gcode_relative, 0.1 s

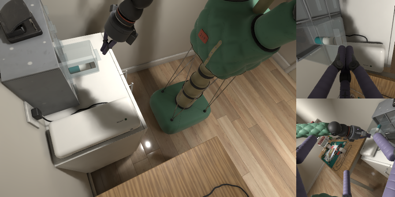R 443 -282 515, 67 74 -7, 71 -67 -23, 102. L 675 -44 278, 45 -11 -89, -87 -30 -40, 2. Camera 774 385 767, -30 -35 -89, -90 42 14

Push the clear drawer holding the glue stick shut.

T2 G91 G1 X8.2 Y0.6 Z0.2 A-0.2 B-0.4 C0.0 S0.5
